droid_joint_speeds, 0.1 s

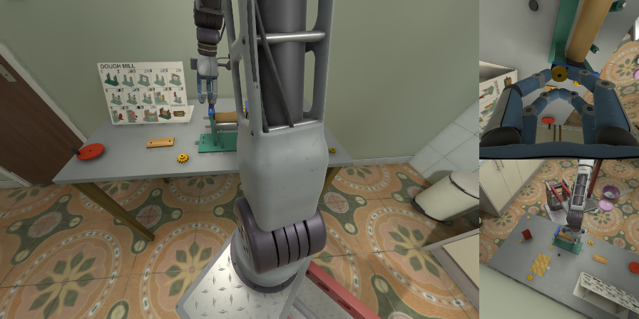R joints 34 17 102 11 63 170, 754 -249 192, 9 15 -98, -87 50 0, 18, tips 18 -16 145, 18 18 146, -18 4 145, -18 -5 145. Torso joints 308. Base. Head -51 47. Camera 292 128 480, 43 -53 -73, -78 -62 0

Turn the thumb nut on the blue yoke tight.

[0.00, 0.00, 0.00, 0.00, 0.00, 0.00, 0.97, -0.001, -0.111, 0.065, -0.005, 0.103, 0.096, 0.000, 0.000, 0.000, 0.000, 0.000, 0.000, 0.000, 0.000, 0.000, 0.00, 0.00, 0.00]
